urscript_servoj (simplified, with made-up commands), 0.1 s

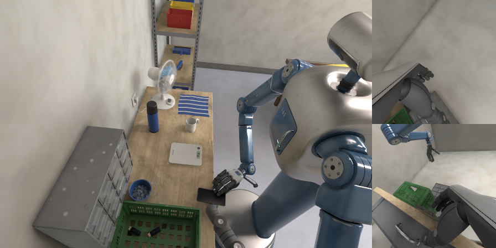R joints 15 31 -104 90 -111 -70 133, 331 70 883, 68 60 -42, 34 26 91, 83, tips 21 9 177, 29 114 178, 6 112 178, -18 113 173, -39 123 155. L joints 11 48 49 135 66 -83 94, 556 511 1636, 74 -65 -18, -66 -75 5, 136, tips 21 15 175, 30 -148 177, 6 -149 178, -18 -150 173, -40 -147 146. Torso joints 646. Camera 571 586 2041, 1 -67 -74, -100 -8 6
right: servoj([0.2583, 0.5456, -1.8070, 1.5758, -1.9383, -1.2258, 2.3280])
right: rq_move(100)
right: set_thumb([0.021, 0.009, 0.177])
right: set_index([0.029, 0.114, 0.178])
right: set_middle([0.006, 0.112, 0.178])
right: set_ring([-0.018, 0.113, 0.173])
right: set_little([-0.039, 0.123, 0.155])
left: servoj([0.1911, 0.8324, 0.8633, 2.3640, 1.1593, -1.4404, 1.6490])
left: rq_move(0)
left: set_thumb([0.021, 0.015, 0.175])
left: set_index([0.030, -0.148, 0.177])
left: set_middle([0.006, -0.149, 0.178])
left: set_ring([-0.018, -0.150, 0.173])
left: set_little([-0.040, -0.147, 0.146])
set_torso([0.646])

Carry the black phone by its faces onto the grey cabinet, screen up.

right: servoj([0.2654, 0.5015, -1.8222, 1.4715, -2.0329, -1.3253, 2.4109])
right: rq_move(132)
right: set_thumb([0.021, 0.019, 0.177])
right: set_index([0.029, 0.104, 0.178])
right: set_middle([0.006, 0.102, 0.178])
right: set_ring([-0.018, 0.103, 0.173])
right: set_little([-0.039, 0.114, 0.155])
left: servoj([0.1910, 0.8315, 0.8638, 2.3642, 1.1595, -1.4400, 1.6486])
